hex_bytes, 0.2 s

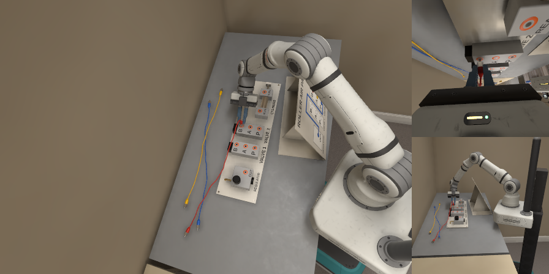R -32 1011 549, -20 71 -67, 96 1 -27, 12. Base. Camera 1940, -17 89 42, 98 19 0

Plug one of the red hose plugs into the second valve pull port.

81A7FD81B800800800FF8800800800
